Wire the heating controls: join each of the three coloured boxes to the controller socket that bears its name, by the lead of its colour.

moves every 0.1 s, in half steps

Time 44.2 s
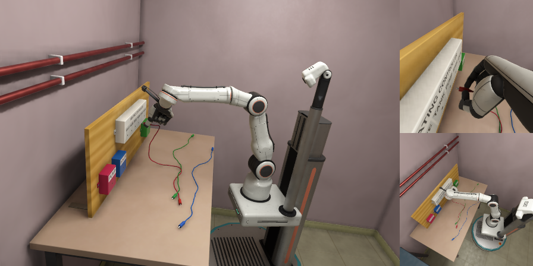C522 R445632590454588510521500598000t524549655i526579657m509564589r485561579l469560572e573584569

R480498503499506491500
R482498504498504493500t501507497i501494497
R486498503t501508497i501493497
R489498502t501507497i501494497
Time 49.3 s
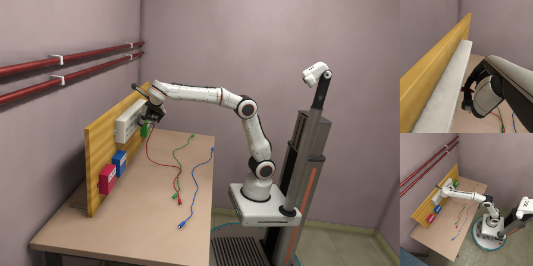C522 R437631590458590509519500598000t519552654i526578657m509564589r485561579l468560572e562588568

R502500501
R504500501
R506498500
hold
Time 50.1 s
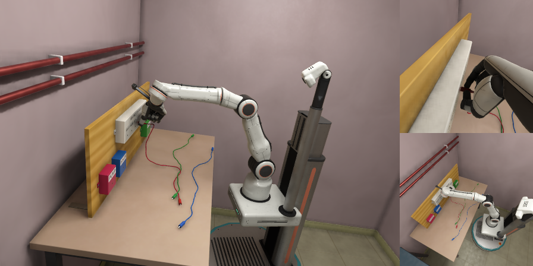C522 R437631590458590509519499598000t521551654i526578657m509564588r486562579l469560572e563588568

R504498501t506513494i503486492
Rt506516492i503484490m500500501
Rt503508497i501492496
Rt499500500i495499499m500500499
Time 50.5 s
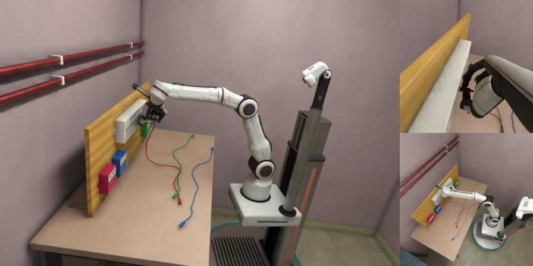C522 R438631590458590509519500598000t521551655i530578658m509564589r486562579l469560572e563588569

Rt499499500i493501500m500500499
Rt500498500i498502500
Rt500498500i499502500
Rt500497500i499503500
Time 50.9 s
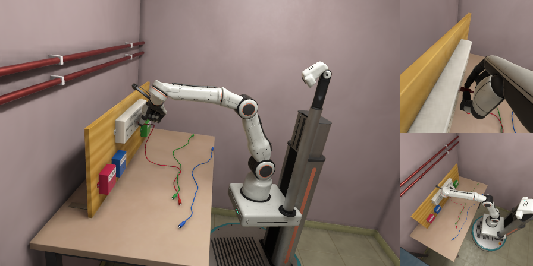C522 R437631590458590509519499598002t521549655i526580657m509564587r486562579l469560572e563588568

Rt501494500i498509499m500498507r500498505l501498505
Rt503496500m500499508l500498504
Rt503499500i500504500m500499508r500497509l501497507
Rm500500509r500500506l501499504
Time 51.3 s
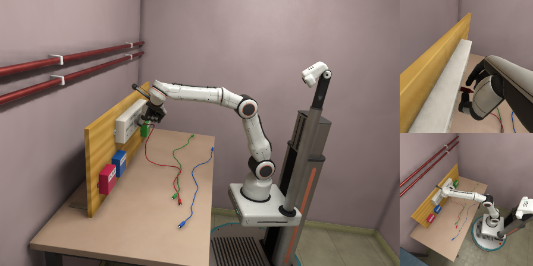C522 R437631590458590509519499598009t524545655i525588657m509562597r486558587l469556578e563588568

Ri500499500m500500508r500501505
Rm500499505r500500503l501500502
Rm500500503l500500502
Rr500499502l500500502
Rr500499502l500500502
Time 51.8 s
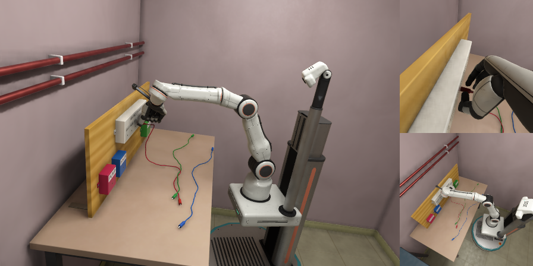C522 R437631590458590509519499598008t524545655i525588657m509562604r486559591l469557581e563588568

R512488502t501496500i500504500m499500501r500499502l501500502
R526472503499502502500l501500502
R548460513502508507500m500500501r500499501l501499502
R569462533504514512500
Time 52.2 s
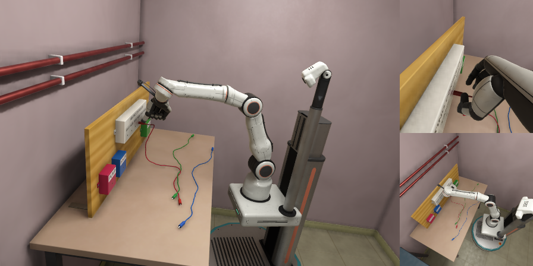C522 R444625592455589511523499597014t525542655i525592657m509562605r486557594l470556584e568585569

R576476553505520517500
R572496566507526522500
R561516571509530522500
R555528571510530520500
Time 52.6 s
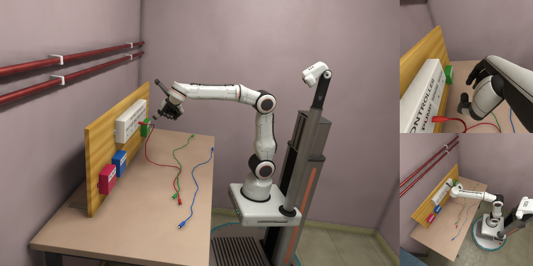C522 R458625607444579525540500591014t525541655i525592657m509562606r486557594l470555585e584581573

R553536572510532519500
R554540575511534517500
R554544573510534514500
R555548571507536511500
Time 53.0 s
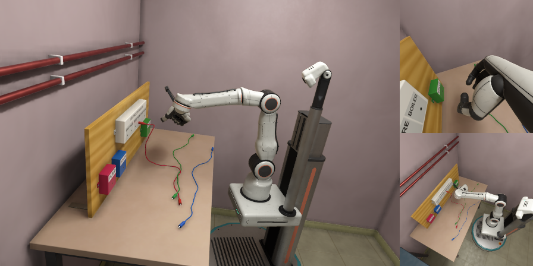C522 R470634623443570543561501580014t525541655i525592657m509562606r486557594l470555585e590580574

R555552571505538510500
R555554571504538508500
R558556570504540508500
R558558570502540507500
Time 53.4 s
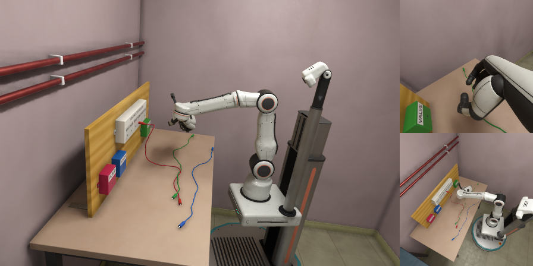C522 R482645639452564559580505560014t525541655i525592657m509562606r486557594l470555585e588580575

R557558567501540504500
R553558566499538504500
R548554566497538503500
R546550568497540501500
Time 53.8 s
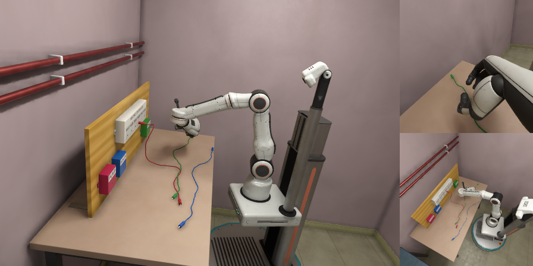C522 R494657655468564570593509535014t525541655i525592657m509562606r486557594l470555585e581582578

R539546567496538499500
R533542567492538497500
R527534567488536498500
R520528567486536497500
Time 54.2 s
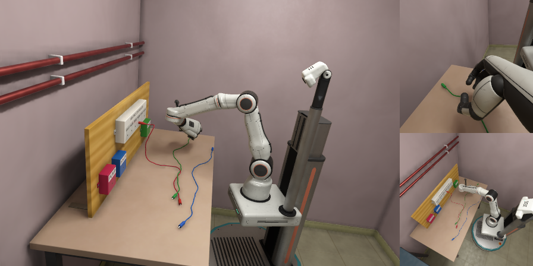C522 R501666669488569571599509508014t525541655i525592657m509562606r486557594l470555585e568586585

R514522567485534495500
R506516566483532494500
R500514564482530496500
R500516566480528497500
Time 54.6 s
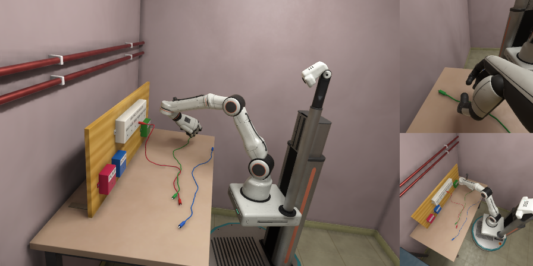C522 R503670681506577563599505484014t525541655i525592657m509562606r486557594l470555585e554596598

R503524569482526498500
R508538573484526498500
R509546565487520500500
R508542548494510500500
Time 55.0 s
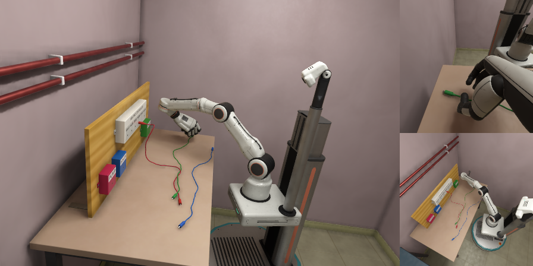C522 R505678695519585549594500465014t525541655i525592657m509562606r486557594l470555585e544611614

R508526526
R505510508
R501498498501498503500
hold
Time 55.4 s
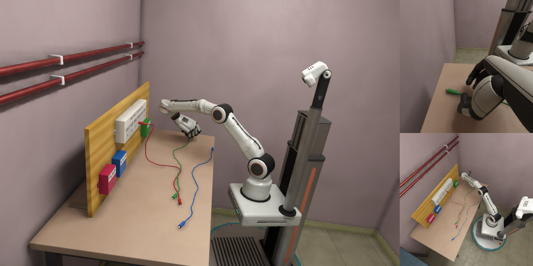C522 R506682699519586548593500464014t525541655i525592657m509562606r486557594l470555585e543614616

hold
R507504511
R511512521
R514520531
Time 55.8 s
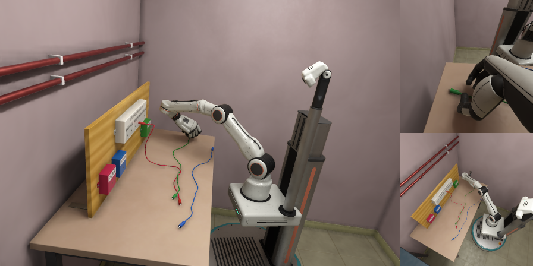C522 R507684702519586548593500464014t525541655i525592657m509562606r486557594l470555585e543615618

R516524533500502500500
R514528531
R511528521
R509524512
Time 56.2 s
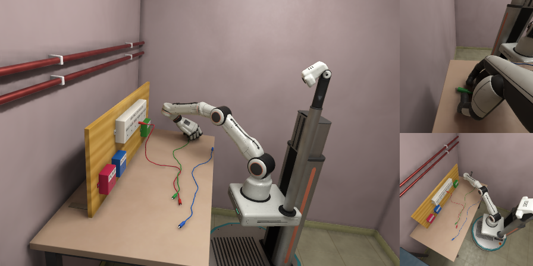C522 R509690708519586547593499463014t525541655i525592657m509562606r486557594l470555585e543619622

R504516506
R502506501
Rt499500500i499500500
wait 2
Rt500503501i500498501
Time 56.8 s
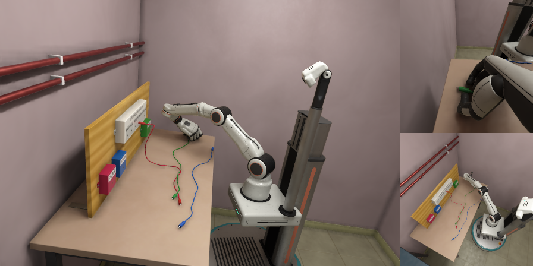C522 R510691709519586548593500463014t525542654i524592656m509562606r486557594l470555585e543620622

Rt500505501i501496501
hold
Ri500495500
Rt499502500i500495500
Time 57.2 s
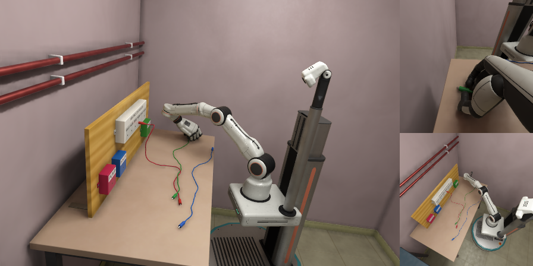C522 R510691709519586548593500463007t526546655i525586656m509562606r486557594l470555585e543620622

Rt499502500i500495500
Rt499503500i501496500
Rt499503500i501496500
Rt499504500i500496500
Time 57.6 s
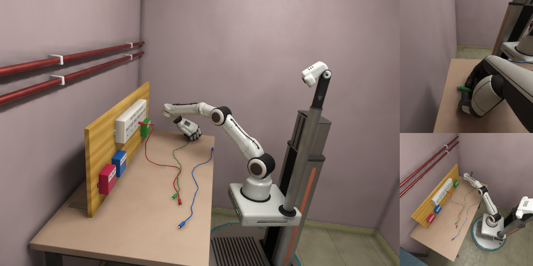C522 R509692709519586548593500463002t526548654i526581656m509562606r486557594l470555585e543620622

Ri500496500
Rt499500500i500499500
Rt499503498i500496498m500500497r500501497l500500498
Rt500507497i501493496m500499495r500500496l501500496
Rt500509497i502492496r500500496l501501496
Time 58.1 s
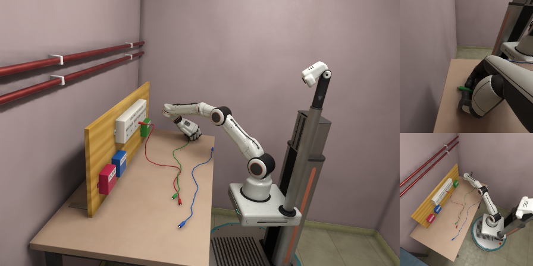C522 R510692709519586548593500463000t526550654i526579656m509562603r486557591l470555582e543620622

Rt500509497i502492496m500500495r500500496l501501496
Rt500509497m500500495r500500496l501501496
Rm500500496r500501496
Ri501492496m500500496r500501496l500501497
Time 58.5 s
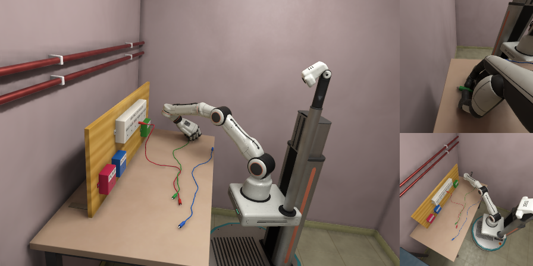C522 R510692709519586548593500463000t526550654i527579656m509561596r486557586l470557577e543620622

Rm500500496r500501496l500501497
R501498496m500500496r499501496l500501497
R500480494501498498500m500501496r499501497l500501497
R499456491503494499500
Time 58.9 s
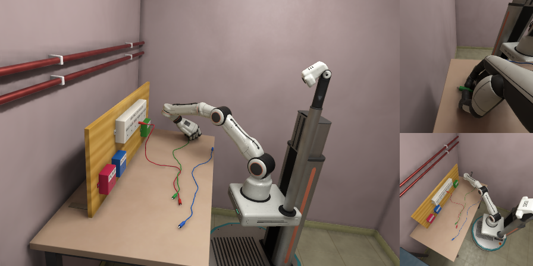C522 R509691709519586548593499464000t525551654i527579656m509562591r486558581l469558574e543619622

R492436480507484498500i501492497m500502498r500502498l500501499
R485430471512476496500t501507497i501493497l500501499
R481442463517470495500t500506498i500494497m500501499r500502499
R482456462517468495500t500507497i501493496
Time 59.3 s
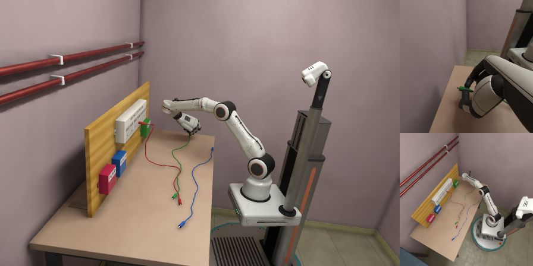C522 R506677704512581557598500480000t525551654i526579656m509564589r486560580l469560572e547607612

R482470462516468497500t501508497i502492496
R482476462515468499500t501509496i502491495
R482478462515468499500
R479480463515468501500t501510496i501490495
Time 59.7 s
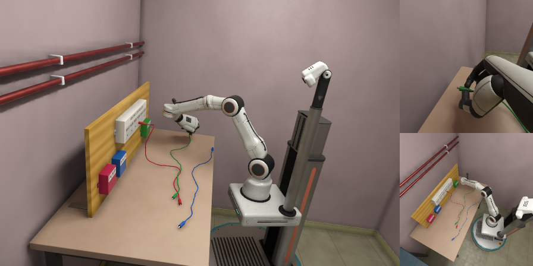C522 R501672697498573568600499505000t525551654i526579656m509564589r486561579l469560572e555596600

R476482461513466500500
R471482458510466502500
R465482455508466503500
R461482456508466503500
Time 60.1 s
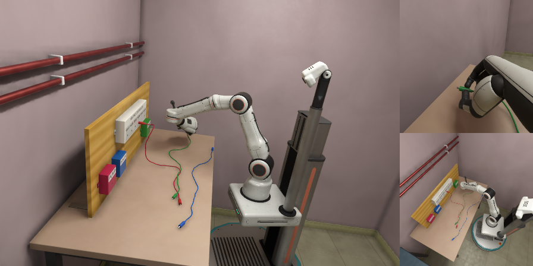C522 R493668688479567571595498530000t525551654i526579656m509564589r486561579l469560572e563589591

R454484456504464501500
R447486453500464500500
R441486451499464497500
R435486451497464497500
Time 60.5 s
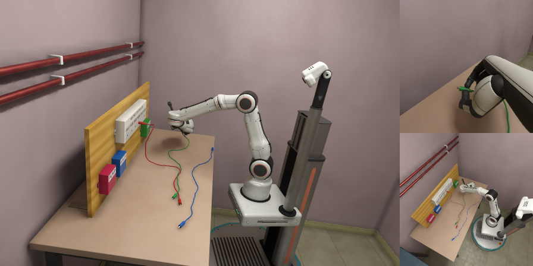C522 R481665678461566564584497554000t525551654i526579656m509564589r486561579l469560572e568586586

R438488454495464496500
R447490459493464495500
R456494463491464495500
R465494468492464493500
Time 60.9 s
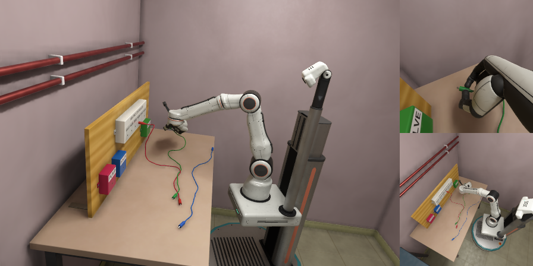C522 R468663668449570549567497574000t525551654i526579656m509564589r486561579l469560572e572584583

R473496473490464492500
R480498478490464492500
R488500481491464490500
R493502485491466488500
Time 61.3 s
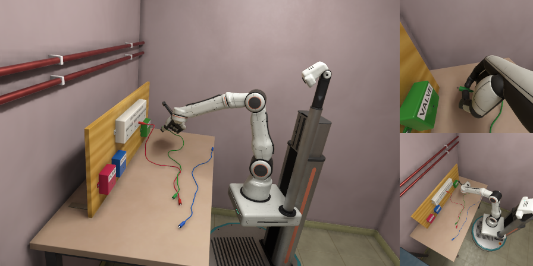C522 R462664661444577530545497589000t525551654i526579656m509564589r486561579l469560572e578582582

R491502488492466487500
R485506488492466487500
R467510490494468487500
R451512493495472490500
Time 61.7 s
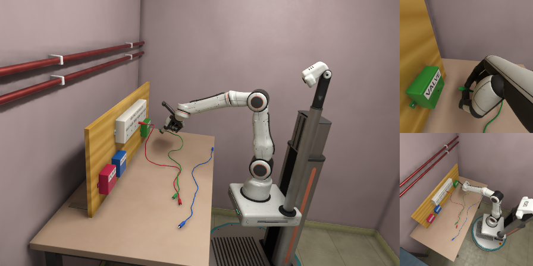C522 R458666657447584512521499598000t525551654i526579656m509564589r486561579l469560572e580582583

R448514498496482492500t502508497i502492496
R457510501499492497500t502509496i502491496
R476506502t502510496
hold
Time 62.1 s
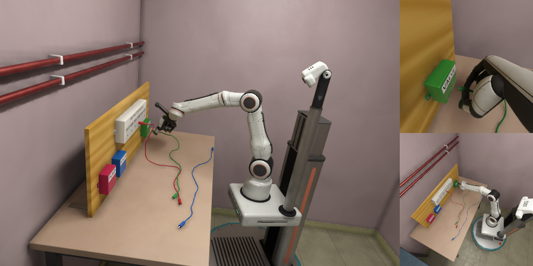C522 R449669657450586506512500599000t525551654i527579657m509564589r486561579l469560572e573584585

Rt501508497i501492496
Rt501505498i501495497
Ri500496498
hold
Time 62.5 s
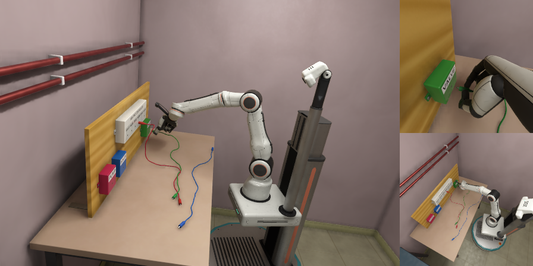C522 R449669657449586507512500599000t525551655i526579657m509564589r486561579l469560572e573584585

R501498498t501504498
R501496498
hold
R503498499
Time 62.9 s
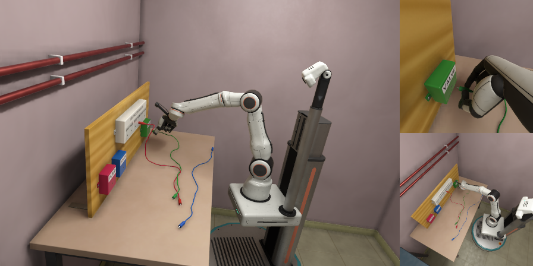C522 R449669657449586507513500599000t526550654i526579657m509564589r486561579l469560572e573584585

hold
hold
R494496500
R487494500499502497500
R485496499
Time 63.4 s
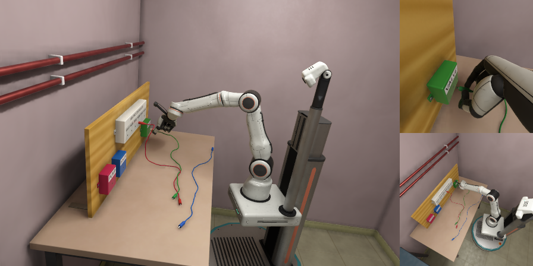C522 R447668657450586507513500599000t526550654i526579657m509564589r486561579l469560572e571585586

R484498498
R487498500
R491498501i501495497
hold
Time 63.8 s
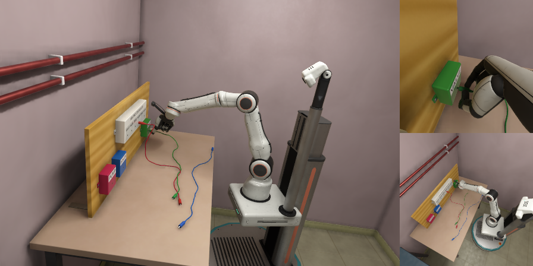C522 R444669657450587507513500599000t525550654i526579657m509564589r486561579l469560572e569586586

R498496499
Rt501506498i501494497
Rt501507498i501493497
Rt501508497i501492496
